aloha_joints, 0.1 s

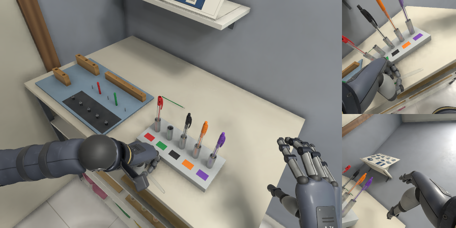R joints 11 61 -39 94 25 38 30, 542 -253 180, 67 61 -42, 31 28 91, 96, tips 15 -12 123, 21 106 124, 4 106 125, -13 107 122, -28 104 102. L joints 5 11 -46 109 -11 -75 48, 421 9 0, -1 -10 -100, -100 4 0, 0, tips 17 -36 106, 19 -53 108, 7 -45 65, -10 -42 57, -22 -41 52. Torso joints 816. Base. Camera 214 -182 553, 58 38 -72, 61 -79 8
[0.092, 0.192, -0.796, 1.906, -0.196, -1.314, 0.840, 0.00, 0.017, -0.036, 0.106, 0.019, -0.053, 0.108, 0.007, -0.045, 0.065, -0.010, -0.042, 0.057, -0.022, -0.041, 0.052, 0.186, 1.057, -0.672, 1.634, 0.444, 0.662, 0.526, 1.00, 0.015, -0.012, 0.123, 0.021, 0.106, 0.124, 0.004, 0.106, 0.125, -0.013, 0.107, 0.122, -0.028, 0.104, 0.102, 0.816, 0.000, 0.000, 0.000]

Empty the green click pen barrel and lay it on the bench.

[0.108, 0.197, -0.820, 1.897, -0.193, -1.316, 0.865, 0.00, 0.017, -0.039, 0.104, 0.019, -0.051, 0.106, 0.007, -0.045, 0.065, -0.011, -0.041, 0.058, -0.021, -0.040, 0.053, 0.185, 1.057, -0.672, 1.634, 0.444, 0.663, 0.526, 1.00, 0.015, -0.012, 0.123, 0.021, 0.106, 0.124, 0.004, 0.106, 0.125, -0.013, 0.107, 0.122, -0.028, 0.104, 0.102, 0.817, 0.000, 0.000, 0.000]
